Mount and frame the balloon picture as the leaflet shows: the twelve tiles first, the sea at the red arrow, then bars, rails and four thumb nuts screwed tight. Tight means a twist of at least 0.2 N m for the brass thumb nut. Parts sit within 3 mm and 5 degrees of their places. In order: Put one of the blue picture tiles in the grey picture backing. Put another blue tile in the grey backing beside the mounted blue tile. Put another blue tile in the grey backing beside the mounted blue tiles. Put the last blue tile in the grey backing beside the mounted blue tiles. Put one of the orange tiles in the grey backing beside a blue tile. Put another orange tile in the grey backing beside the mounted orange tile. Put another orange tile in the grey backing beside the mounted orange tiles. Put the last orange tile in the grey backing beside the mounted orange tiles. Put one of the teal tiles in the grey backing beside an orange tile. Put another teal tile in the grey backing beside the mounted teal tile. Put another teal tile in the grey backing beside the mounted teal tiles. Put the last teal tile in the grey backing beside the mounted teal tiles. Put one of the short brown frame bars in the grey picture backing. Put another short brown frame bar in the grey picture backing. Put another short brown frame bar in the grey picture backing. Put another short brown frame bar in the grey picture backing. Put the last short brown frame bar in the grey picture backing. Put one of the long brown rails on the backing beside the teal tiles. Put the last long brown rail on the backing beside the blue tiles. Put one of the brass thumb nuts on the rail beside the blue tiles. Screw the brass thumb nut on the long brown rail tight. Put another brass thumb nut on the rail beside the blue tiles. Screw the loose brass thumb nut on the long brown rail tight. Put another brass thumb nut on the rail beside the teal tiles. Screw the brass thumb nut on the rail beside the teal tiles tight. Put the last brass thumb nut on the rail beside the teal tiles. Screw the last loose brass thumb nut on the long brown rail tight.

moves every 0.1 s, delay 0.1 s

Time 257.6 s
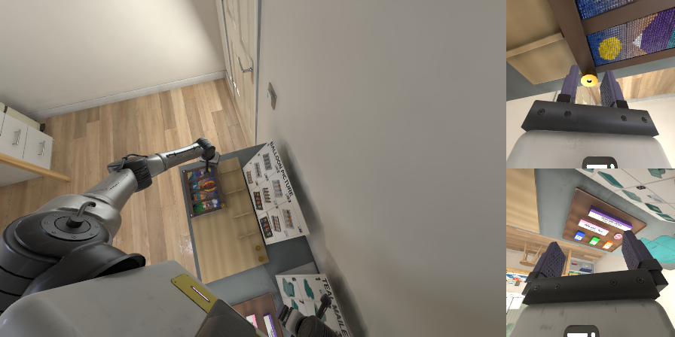C569 R535681188483598487580506440094e495633129 L446731347500600500401500516037e406635296

hold
Le500495506
Le499492510
L500494500500499500500
L501482497500498500500
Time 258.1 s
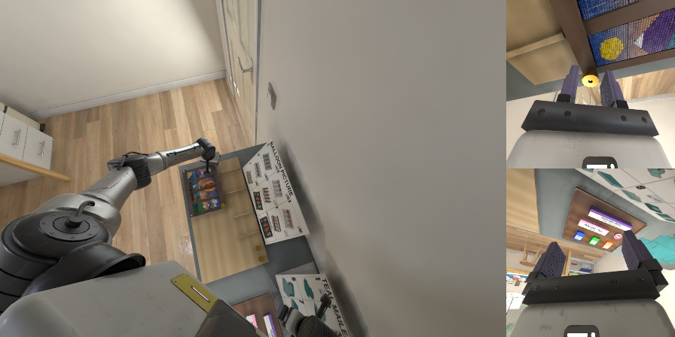C569 R535681189483598487580506440094e495633129 L446731347500600500401500516037e405633298

L507476485499489500500
L518479467499473500500
L529488449500459500500e487512476
L535496440500452500500
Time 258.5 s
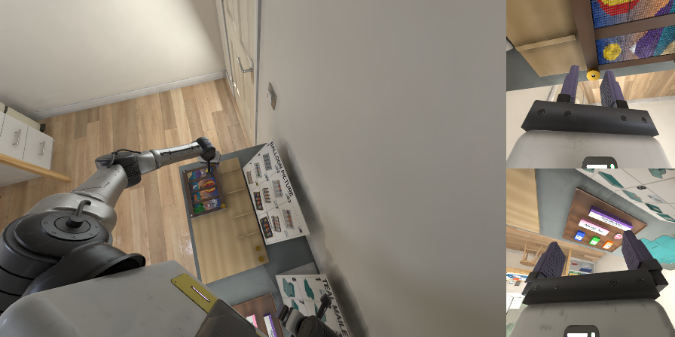C569 R535681189483598487580506440094e495633129 L451722338500600500400500491037e398632294

L535500438500449500500
L535500439500449500500
L535501439500449500500
L535501439500449500500
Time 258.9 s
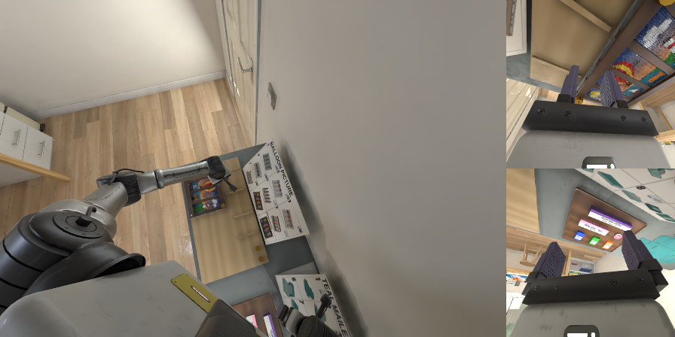C569 R535681189483598487580506440094e495633129 L466722313500600500430500429037e400643278

L535501439500449500500e521529442
L534500439500450500500e525527437
L534501439500450500500e529523433
L534500440500450500500e533517431
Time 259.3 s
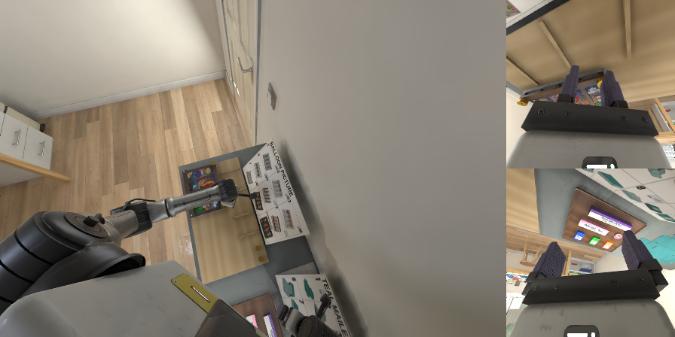C569 R535681188483598487580506440094e495633129 L480722289500600500495500400037e410654253

L534500440500450500500
L535500439500450500500
L535501439500450500500
L534501439500450500500e539492434
